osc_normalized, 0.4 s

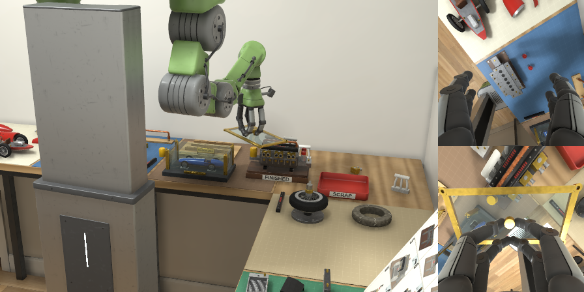R 471 -226 177, 0 -1 -100, -65 -76 1, 12, tips 18 -16 146, 18 12 146, -18 4 146, -18 -7 146. L 481 507 208, 0 0 -100, 90 -44 0, 126, tips 18 74 147, 18 -74 147, -18 -74 147, -18 74 147. Base. Camera -1172 -695 733, 89 31 -34, 33 -94 0

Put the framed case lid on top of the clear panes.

[0.003, 0.426, -0.002, -0.002, 0.003, 0.459, 1.00, 0.000, 0.000, 0.000, 0.000, 0.000, 0.000, 0.000, 0.000, 0.000, 0.000, 0.000, 0.000, 0.000, 0.002, -0.001, 0.000, 0.000, 0.000, -1.00, 0.000, 0.000, 0.000, 0.000, 0.000, 0.000, 0.000, 0.000, 0.000, 0.000, 0.000, 0.000, 0.000, 0.000, 0.000]
